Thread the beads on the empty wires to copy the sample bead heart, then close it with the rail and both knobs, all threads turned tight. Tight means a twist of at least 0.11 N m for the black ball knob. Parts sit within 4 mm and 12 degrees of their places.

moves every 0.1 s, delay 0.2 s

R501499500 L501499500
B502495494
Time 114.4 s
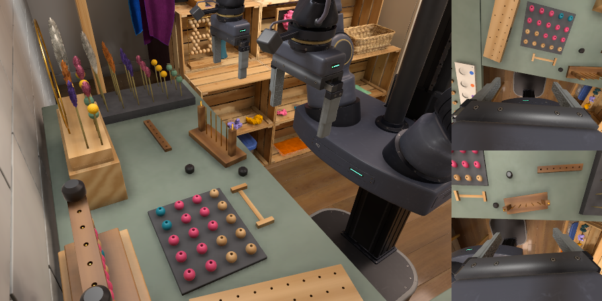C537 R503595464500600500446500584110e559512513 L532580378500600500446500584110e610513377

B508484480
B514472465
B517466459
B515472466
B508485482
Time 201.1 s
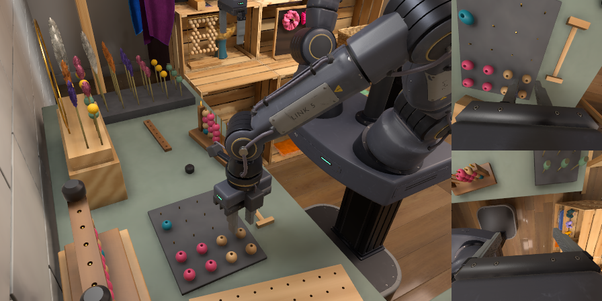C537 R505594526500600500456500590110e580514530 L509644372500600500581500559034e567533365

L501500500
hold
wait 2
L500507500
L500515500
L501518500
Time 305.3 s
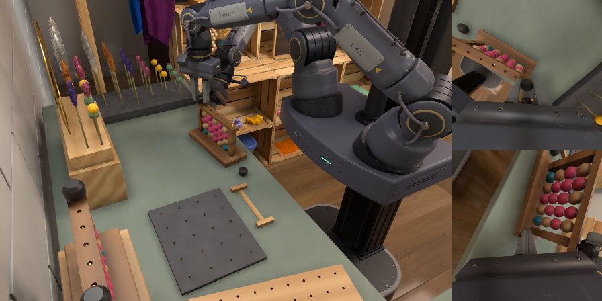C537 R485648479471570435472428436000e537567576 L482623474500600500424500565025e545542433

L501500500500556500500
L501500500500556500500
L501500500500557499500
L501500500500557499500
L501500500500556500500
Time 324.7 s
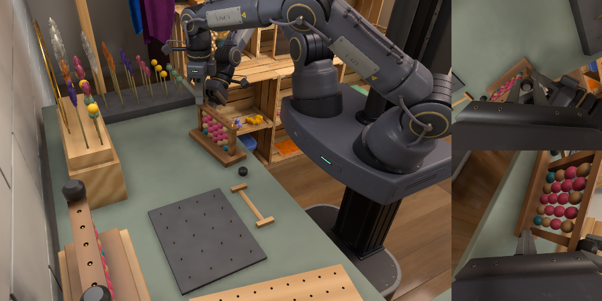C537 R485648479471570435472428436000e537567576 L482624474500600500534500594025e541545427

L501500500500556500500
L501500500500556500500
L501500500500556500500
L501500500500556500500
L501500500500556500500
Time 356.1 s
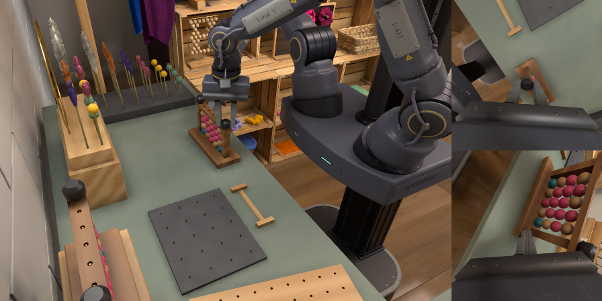C537 R485648479471570435472429436000e537567576 L501623441500600500405500531025e562522416

L499501499500559500500
L499500499500559500500
L499500499500559500500
L499500500501559501500
L499500500501560501500
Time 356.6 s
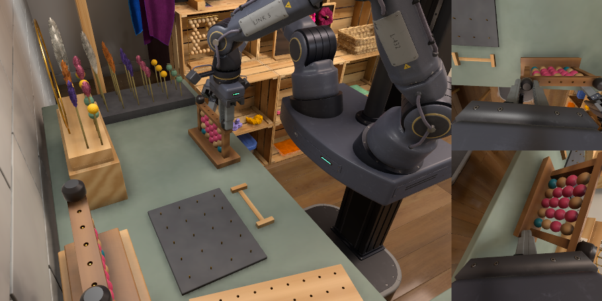C537 R486648479471570435472429436000e537567576 L501623441501600499479501598025e558525407

L499500500501559500500e491509479
L499500501500559500500
L499500501501558500500
L500501501501558500500
L500501501501559500500
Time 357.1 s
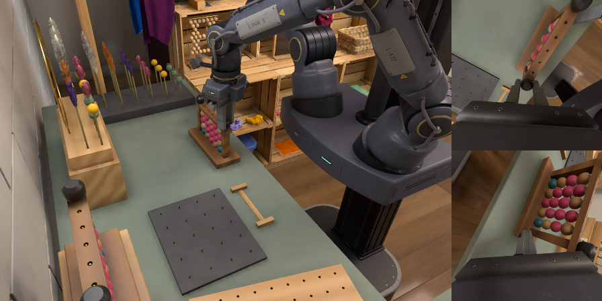C537 R486648479471570435472429436000e537567576 L501623440500600499574500567025e554529397

L500500501501559500500
L500500502501559500500
L501500502501555500510
L501500502501536500508
L501500501501515500500
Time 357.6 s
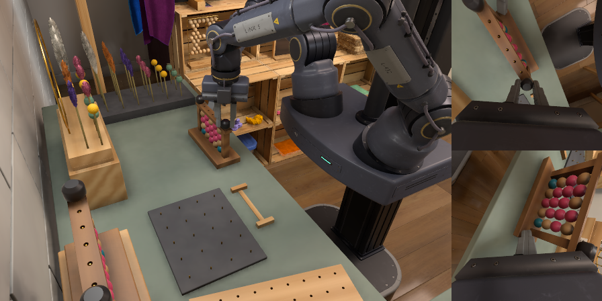C537 R486648479471570435472429436000e537567576 L500623440500600499595500470025e551534390

hold
hold
hold
L501500500500496500500
L501500500500477500500
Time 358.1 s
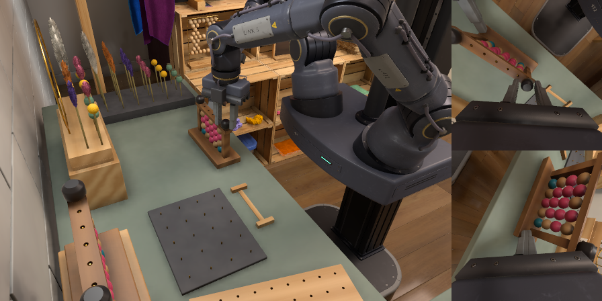C537 R486648479471570434472429436000e537567576 L500624441500600500586500450033e551535389

L501500500500456500500
L500499499500444500500
L500499499500442500500e506491512
L501499499500441500500
L501500499500441500500
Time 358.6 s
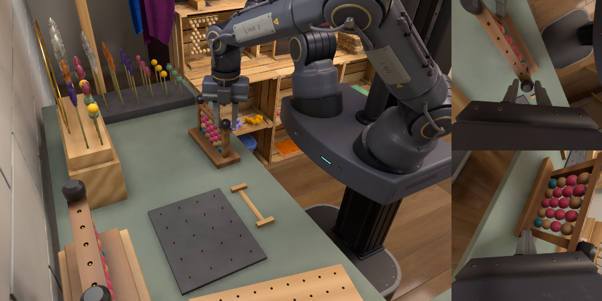C537 R486648479471570434472429436000e536567576 L500624441500600500600500509033e553531394

L501499500500443501500
L501499500500442500500
L501500500500442500500
L500500499500442500500
L500499499500442500500
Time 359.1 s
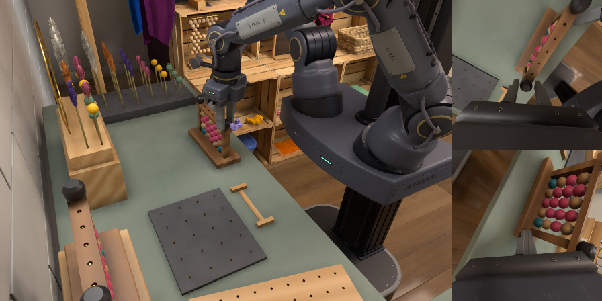C537 R486648479471570435472429436000e537567576 L501624441500600500541500591033e556526402

L501499499500441500500
L501500499500441500500
L501500499500442500500
L500500499500442500500
L500499500500442500500
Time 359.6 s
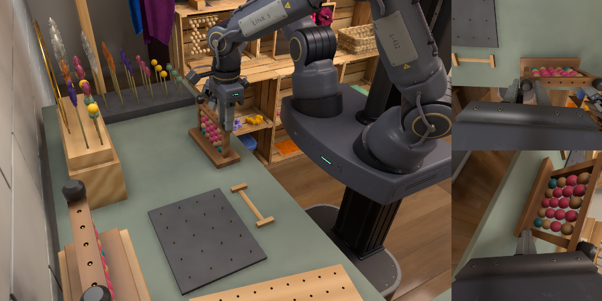C537 R486648479471570435472429436000e536567576 L501624441500600500442500581033e560523412

L501499500500441500500
L501500499500441500500
L501500499500441500500e506499518
L501500499500442500500
L501500499499442500500
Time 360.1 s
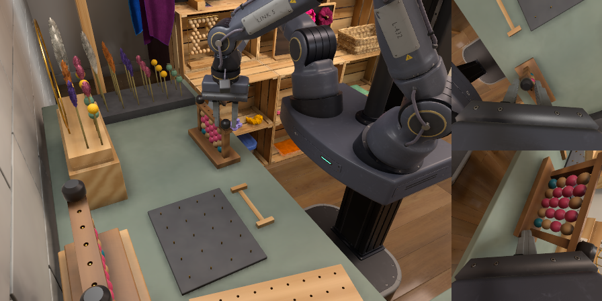C537 R486648479471570435472428436000e536567576 L501624441500600500400501490033e563522422

L500500500499446500500
L500499500500465501500
hold
hold
L501500499500500500487
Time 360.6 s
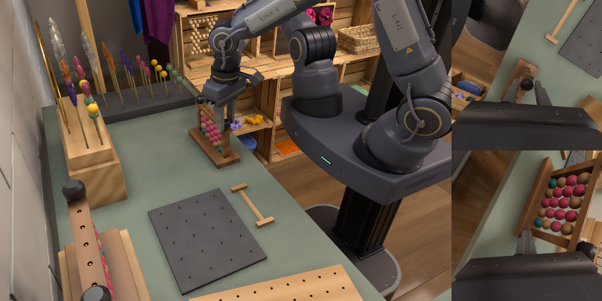C537 R486648479471570434472428436000e536567576 L500624441500600500441500419033e565522430

hold
hold
L500500500
hold
hold
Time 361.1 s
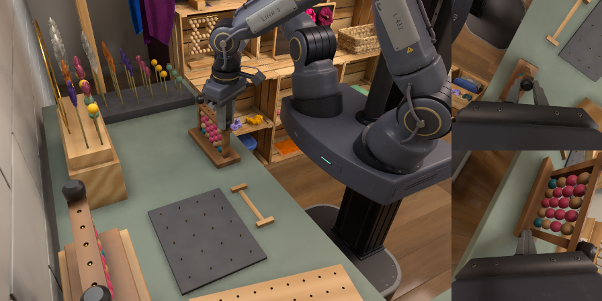C537 R486648479471570435472429436000e536567576 L501624441500600500441500419025e565522430

L500500500500501500494
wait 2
L500500500500523500500
L500500500500546500500
L500500500501558500500
L500500500501559500500
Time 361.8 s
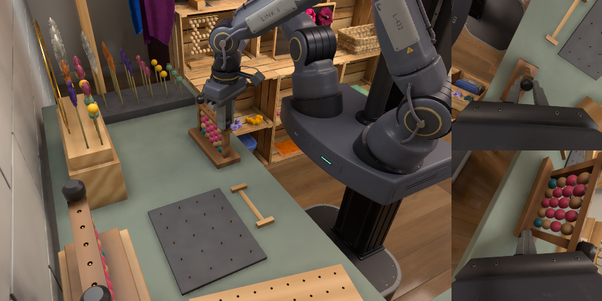C537 R486648479471570435472429436000e537567576 L501624441500600499425500433025e564522427

L500500500501559500500
L500500500500560500500
L500500500500560500500
L500500500501560500500
L500500500501559500500
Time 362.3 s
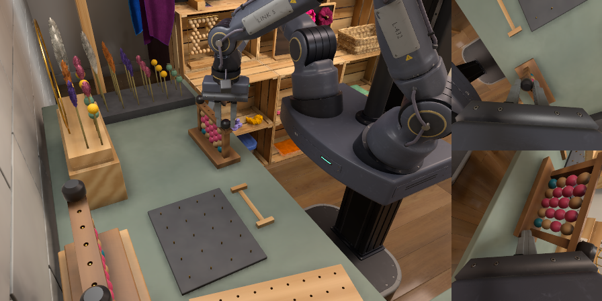C537 R486648479471570435472429436000e537567576 L501624441500600499405500531025e561522416

L500500500501560500500
L500500500500560500500
L500500500500559500500
L500500500501559500500
L500500500501559500500e491509478
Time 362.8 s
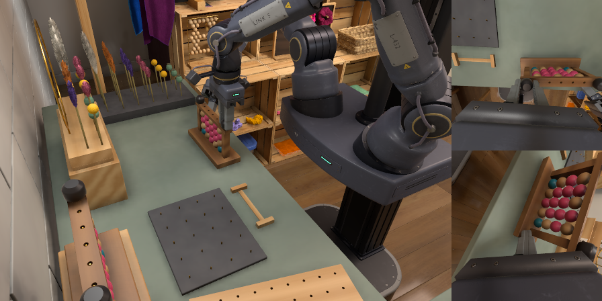C537 R486648479471570435472429436000e537567576 L501624441500600499479501598025e558525406

L500500500501560500500
L500500500501559500500
L500500501500560500500
L500500501500560500500
L500500501501560500500
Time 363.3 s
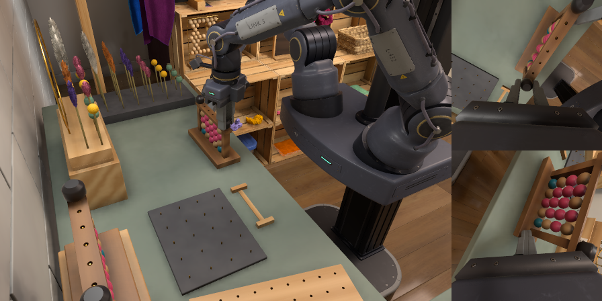C537 R486648479471570435472429436000e537567576 L501624441500600499574500568025e554529397

L500500501501558500500
L500500501501559500500
L500500501501556500510
L500500501501536500508
hold
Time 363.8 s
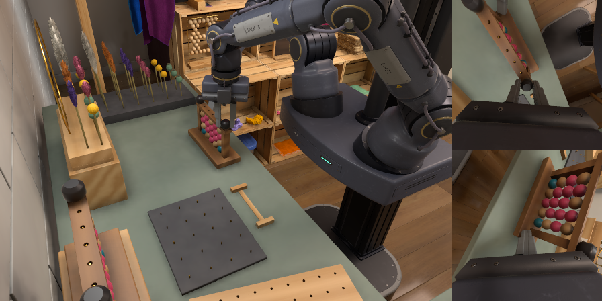C537 R486648479471570435472429436000e537567576 L501624441500600499595500470025e551534390

L501500500501503500500
L501500499501497500500
L501500499500477500500
L501500500500456500500
L501499500500444500500
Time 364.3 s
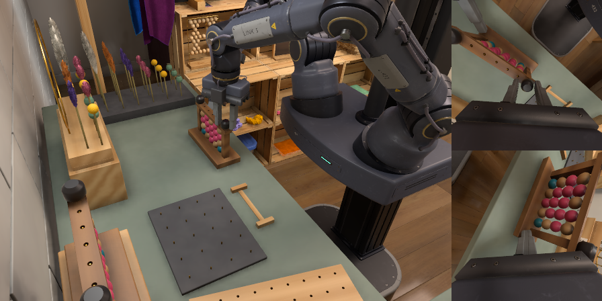C537 R486648479471570435472429436000e537567576 L500624441500600500589500454033e551534389

L501499499500442500500e507491512
L501499499500441500500
L501500499500442500500
L500499499500441500500
L500499499500441500500
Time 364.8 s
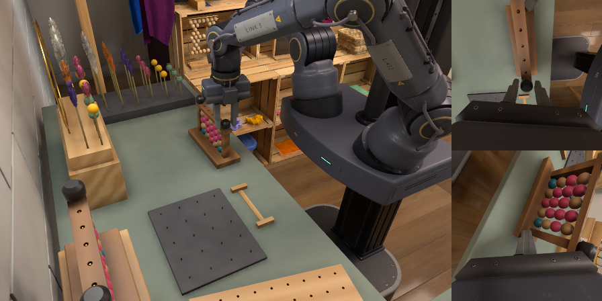C537 R486648479471570435472429436000e537567576 L501624441500600500587500549033e554529397

L501499500500443500500
L501500500500442500500
L501500499500441500500
L501500499500441500500
L501499499500442500500
